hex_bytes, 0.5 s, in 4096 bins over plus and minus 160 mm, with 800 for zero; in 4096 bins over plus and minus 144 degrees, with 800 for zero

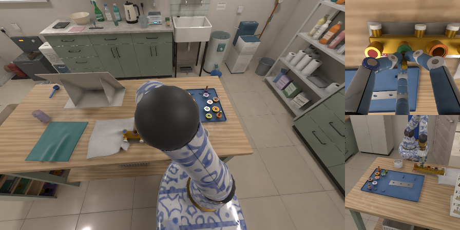R -75 618 346, 0 100 0, -87 0 49, 5, tips 0 -9 147, 11 6 147, -9 5 147. Base. Head -4 54. Camera 1588, 0 81 59, 100 0 0

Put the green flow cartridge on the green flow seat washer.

7FF8037CF8008007E8D9C80076D80D88384781477F847813800800800800800
